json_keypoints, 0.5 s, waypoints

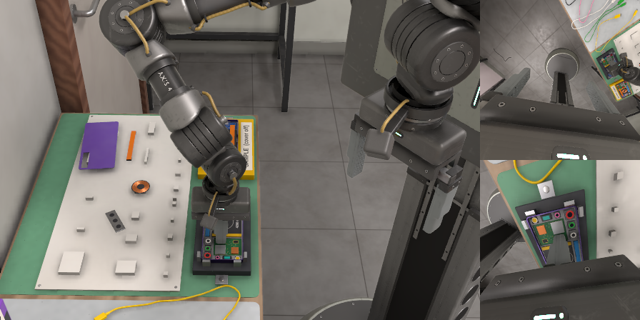R 354 -237 33, 0 -1 -100, 77 -64 1, 0. L 365 122 445, 0 0 -100, 0 -100 0, 110. Base. Camera 840 398 957, -48 -57 -67, -77 63 1
{"right": {"points": [353.8, -236.2, 152.7, 346.6, -230.5, 32.7, 362.0, -243.2, 32.8]}, "left": {"points": [365.0, 122.1, 565.4, 365.3, 57.0, 445.4, 365.2, 187.0, 445.4]}, "base": [0.0, 0.0, 0.000]}

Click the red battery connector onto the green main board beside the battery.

{"right": {"points": [355.5, -247.3, 167.1, 333.6, -226.9, 47.1, 377.0, -268.3, 47.1]}, "left": {"points": [368.1, 120.4, 565.4, 368.2, 55.5, 445.4, 368.0, 185.5, 445.5]}, "base": [0.1, 0.0, 0.001]}
